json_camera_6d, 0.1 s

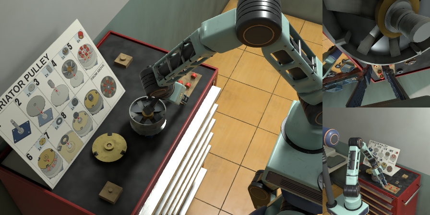R 58 -35 1373, 27 12 95, -87 -38 30, 32. Base. Camera 1085, 0 -62 -78
{"arm": {"position": [0.058, -0.035, 1.373], "rotation": [-0.403, 0.915, -0.002, -0.873, -0.384, 0.301], "gripper": 0.032}, "base": [0.000, 0.000, 0.000]}

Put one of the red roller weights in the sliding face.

{"arm": {"position": [0.058, -0.035, 1.376], "rotation": [-0.404, 0.915, -0.004, -0.873, -0.385, 0.300], "gripper": 0.032}, "base": [0.000, 0.000, 0.000]}
